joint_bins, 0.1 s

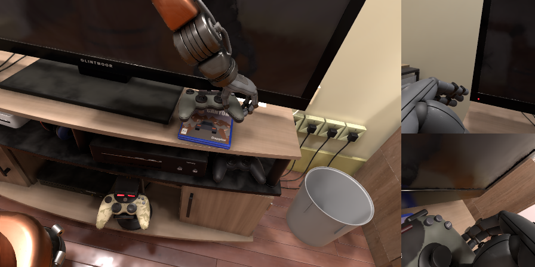R joints 61 69 -49 80 -27 -21 81, 37 -772 600, 4 -11 -99, -26 -96 10, 30, tips 13 16 104, 18 58 105, 3 58 105, -10 54 102. L joints 36 69 3 110 -76 -62 46, 450 112 685, 13 -89 -44, -97 -1 -26, 81, tips 13 10 103, 18 -89 104, 3 -89 105, -11 -90 102. Torso joints 10. Camera -318 -450 934, 61 -40 -68, -44 -89 12

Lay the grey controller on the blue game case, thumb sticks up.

132 132 133 118 125 136 129 47 128 128 128 128 128 128 128 128 128 128 128 128 128 128 128 128 128 128 128 255 128 128 128 128 128 128 128 128 128 128 128 128 128
